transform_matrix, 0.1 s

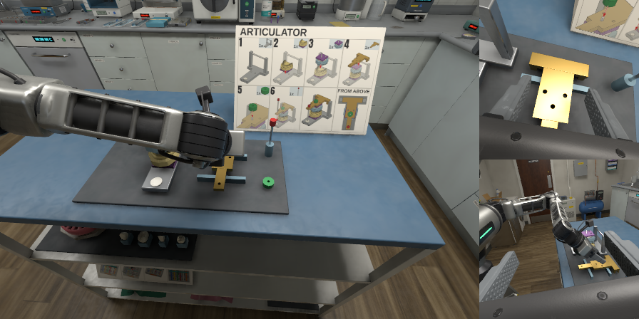R 318 -222 341, 6 100 -7, 99 -6 12, 110. L 488 87 84, 71 3 -71, 4 -100 0, 70. Base. Camera 121 8 414, 70 7 -71, 10 -100 0
right matrix: -0.117 0.991 0.065 0.318 0.077 -0.056 0.995 -0.222 0.990 0.122 -0.070 0.341; gripper: 0.110
left matrix: 0.706 0.036 0.708 0.488 0.025 -0.999 0.025 0.087 0.708 0.000 -0.706 0.084; gripper: 0.070
base: 0.000 0.000 0.000

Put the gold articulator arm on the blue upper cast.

left matrix: 0.706 0.035 0.707 0.489 0.025 -0.999 0.025 0.088 0.708 0.000 -0.706 0.080
